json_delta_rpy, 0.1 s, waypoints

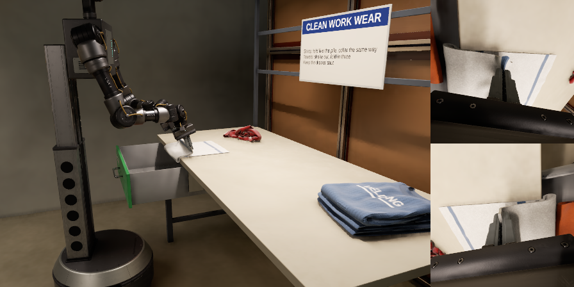R 522 -115 869, 33 6 -94, -92 -19 -34, 3. L 469 131 877, 44 7 -90, 88 14 45, 3. Base. Camera 378 -1897 1340, 15 96 -24, 99 -16 -1

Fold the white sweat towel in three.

{"right": {"position": {"x": 10.2, "y": 0.1, "z": -6.3}, "rotation": {"roll": -2.7, "pitch": 14.3, "yaw": -0.3}, "grip": 0.00}, "left": {"position": {"x": 5.5, "y": 1.8, "z": -1.8}, "rotation": {"roll": 0.0, "pitch": 0.0, "yaw": 0.2}, "grip": 0.00}, "base": {"forward": -0.7, "left": 0.0, "turn_left": 0.0}}
